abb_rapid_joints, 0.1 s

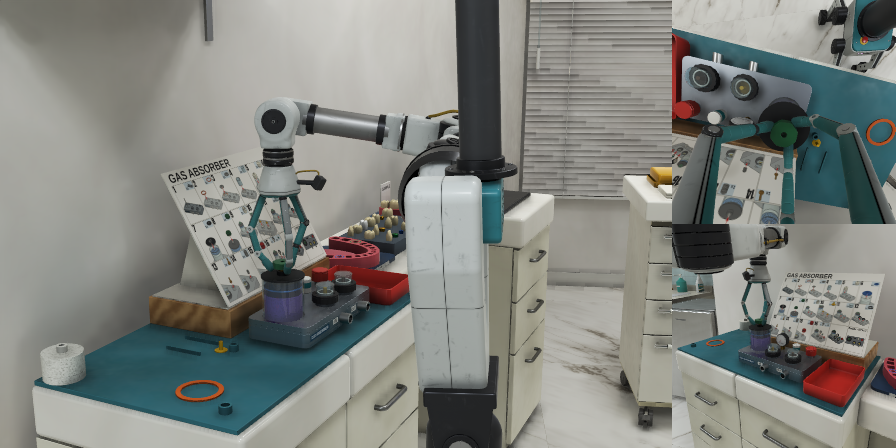R joints 111 93 -100 98 -90 98 127, 394 -533 161, 0 0 -100, 54 84 0, 31, tips 0 -23 198, 23 6 199, -12 15 198. Torso joints 331. Base. Camera -52 1100 665, 19 -95 -24, -98 -20 -1
MoveAbsJ [110.9,93.4,-99.8,97.7,-90.3,98.4,127.2], vmax, fine, tool0;
g_MoveTo 31.3;
Set_thumb [0.0,-23.0,197.7];
Set_index [23.0,5.7,199.2];
Set_middle [-12.0,15.2,197.8];
Set_torso [331.4];
Set_base [0.0,0.0,0.0];

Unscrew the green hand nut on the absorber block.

MoveAbsJ [110.9,93.2,-99.7,97.6,-90.2,98.6,126.8], vmax, fine, tool0;
g_MoveTo 34.0;
Set_thumb [0.0,10.8,184.4];
Set_index [-28.0,-12.3,174.2];
Set_middle [25.0,-14.8,175.8];
Set_base [0.0,0.2,0.0];
